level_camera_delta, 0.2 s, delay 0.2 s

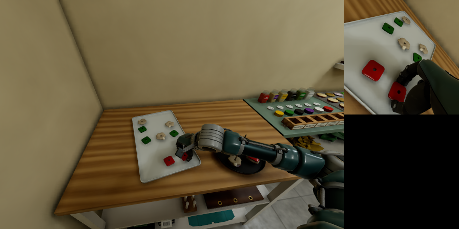R 54 493 350, 1 100 -1, -50 1 87, 37, tips 15 20 124, 24 71 125, 6 72 125, -10 41 66, -21 39 59. Base. Head -14 37. Camera 1372, 0 61 79, 100 0 0

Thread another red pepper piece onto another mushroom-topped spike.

R501495500500500500482t501509499i500497499m500495499r500500495l501501495 B500500500
